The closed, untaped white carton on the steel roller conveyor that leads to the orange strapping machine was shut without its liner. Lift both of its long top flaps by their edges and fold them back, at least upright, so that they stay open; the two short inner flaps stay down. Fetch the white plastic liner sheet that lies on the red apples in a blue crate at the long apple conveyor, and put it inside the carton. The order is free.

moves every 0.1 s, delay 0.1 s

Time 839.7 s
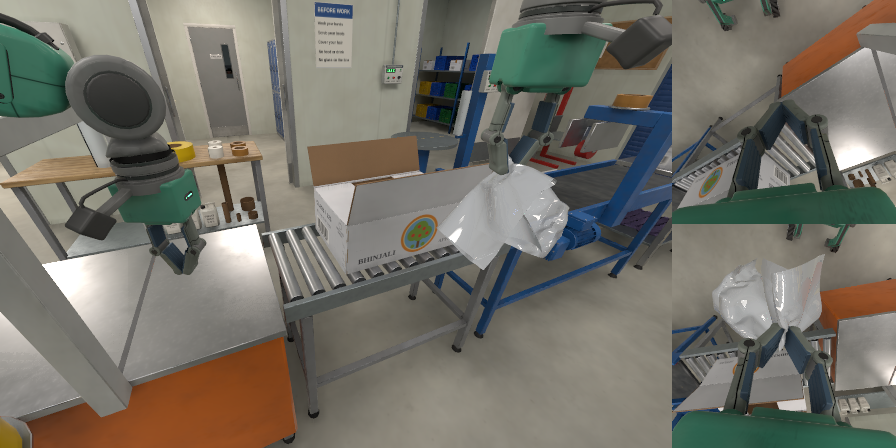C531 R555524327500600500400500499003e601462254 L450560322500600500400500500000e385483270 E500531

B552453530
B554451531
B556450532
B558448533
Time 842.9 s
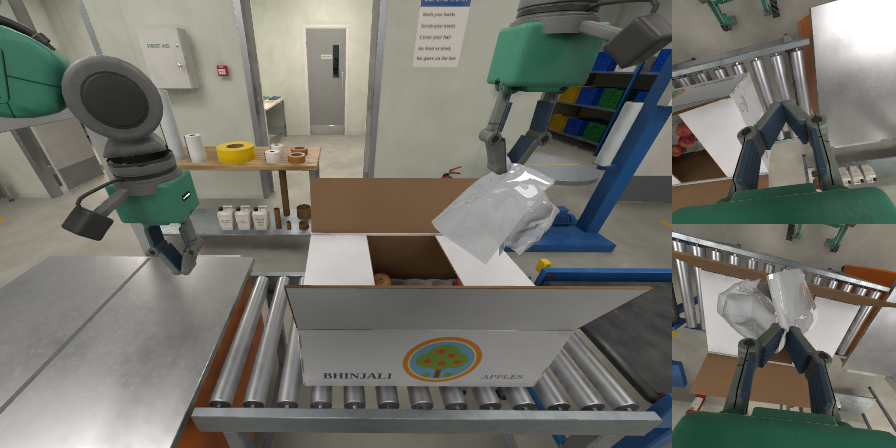C531 R554524327500600500400500499003e601462256 L449560322500600500400500500000e385483271 E500531

hold
hold
hold
hold
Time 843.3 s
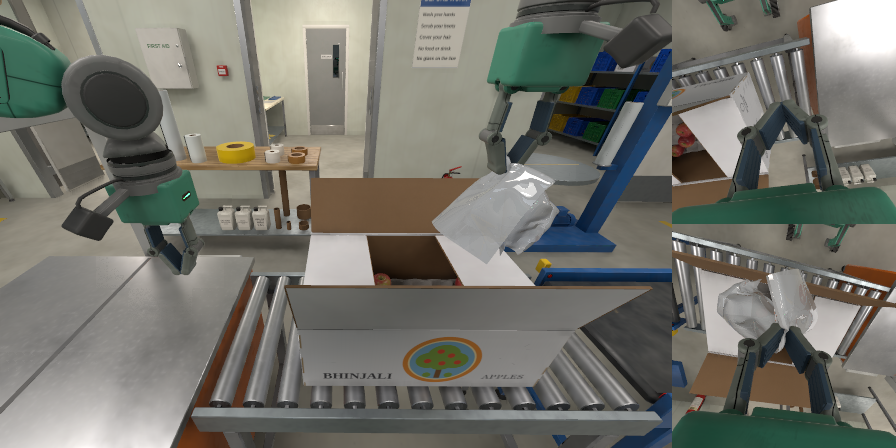C531 R554524327500600500400500499003e601462257 L449560322500600500400500500000e385483271 E500531

hold
hold
hold
hold
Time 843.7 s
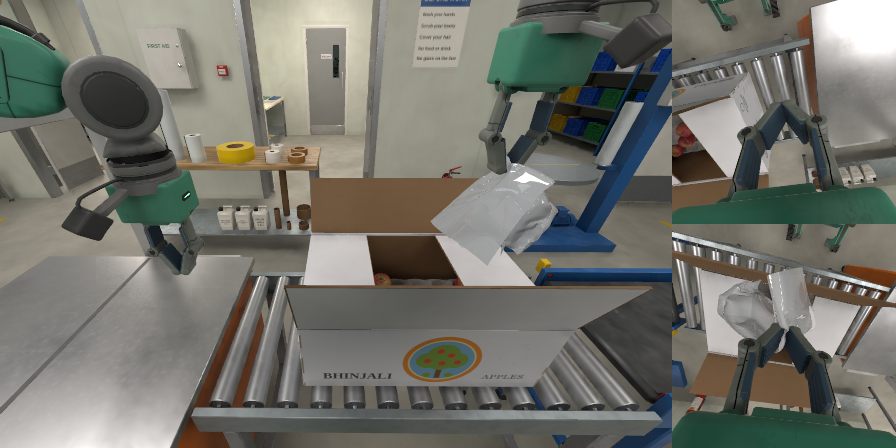C531 R554524327500600500400500499003e601462256 L449560322500600500400500500000e385483271 E500531

hold
hold
hold
hold
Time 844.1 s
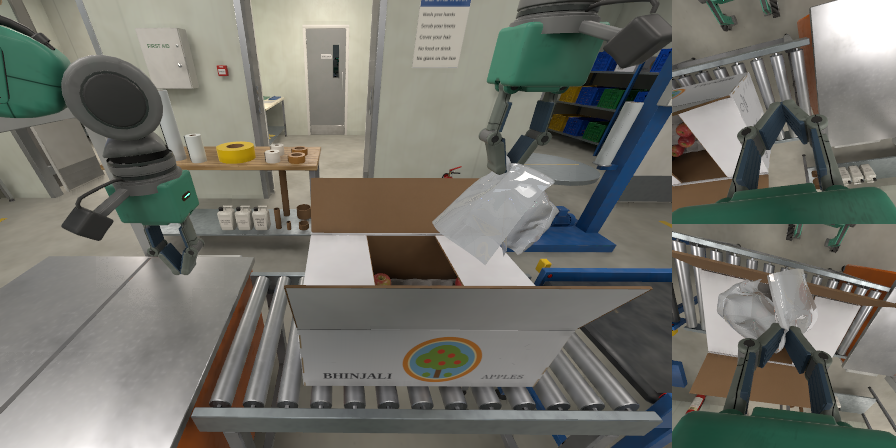C531 R554524327500600500400500499003e601462256 L449560322500600500400500500000e385483271 E500531

hold
hold
hold
hold
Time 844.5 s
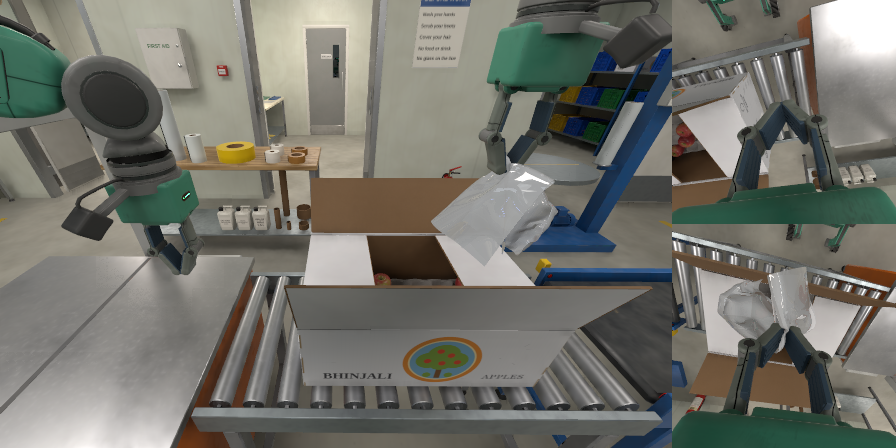C531 R554524327500600500400500499003e601462256 L449560322500600500400500500000e385483271 E500531

hold
hold
hold
hold
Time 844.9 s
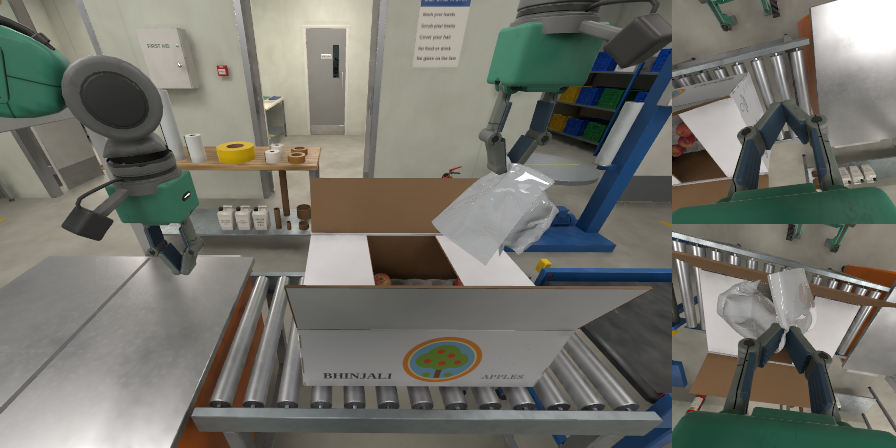C531 R554524327500600500400500499003e601462256 L449560322500600500400500500000e385483271 E500531

hold
hold
hold
hold
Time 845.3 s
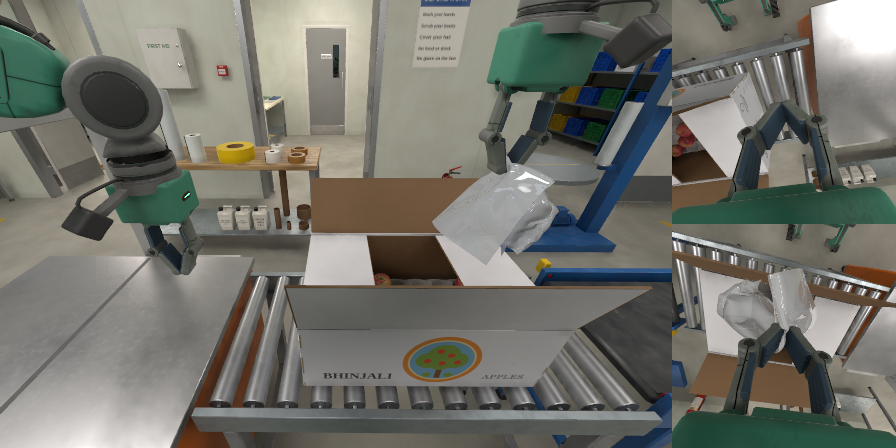C531 R554524327500600500400500499003e601462256 L449560322500600500400500500000e385483271 E500531

hold
hold
hold
hold
